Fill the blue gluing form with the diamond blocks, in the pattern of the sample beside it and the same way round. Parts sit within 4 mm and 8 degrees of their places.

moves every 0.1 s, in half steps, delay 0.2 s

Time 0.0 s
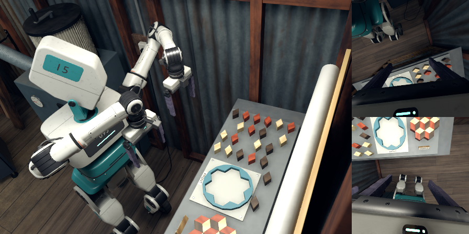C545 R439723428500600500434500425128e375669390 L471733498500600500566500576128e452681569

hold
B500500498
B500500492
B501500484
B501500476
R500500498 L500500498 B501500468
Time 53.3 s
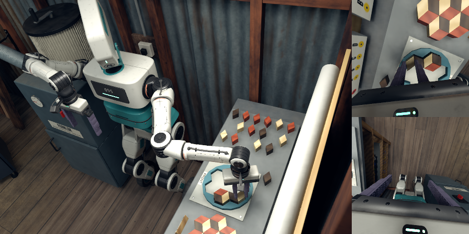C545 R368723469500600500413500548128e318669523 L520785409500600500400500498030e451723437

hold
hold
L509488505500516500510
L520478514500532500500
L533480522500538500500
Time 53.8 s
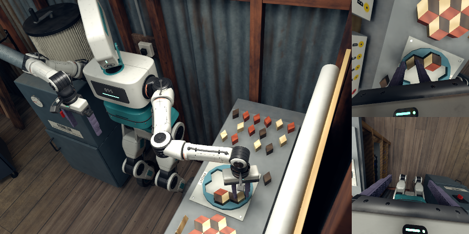C545 R368723469500600500413500549128e318669523 L521785409500600500400500500036e451723437

L544488529500538500500
L548494532500538500500e539492503
L548498532500538500500e539492505
L548500532500538500500e541498507
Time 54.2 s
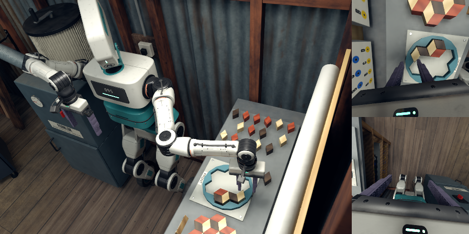C545 R368723469500600500413500548128e318669523 L529781415500600500404500528046e457722437

L548500532500538500500e541502507
L550500532500538500500e542500511
L550502532500538500500e540498511
L548506532500538500500e542500513
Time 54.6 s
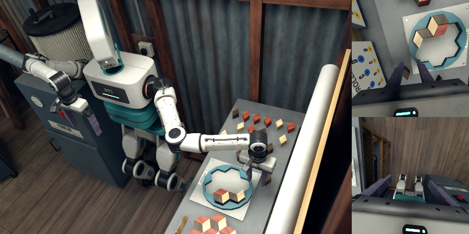C545 R368723469500600500413500548128e318669523 L540781422500600500416500555046e466721439

L546508531500538498500
L533510522500538498500
L520510512500534500500
L509508505500520500500
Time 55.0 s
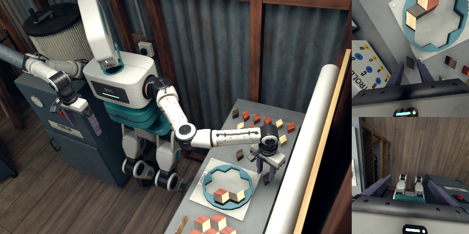C545 R368723469500600500413500549128e318669523 L550782428500600500436500577046e475721441

hold
hold
L500500500500500500500
L500500500
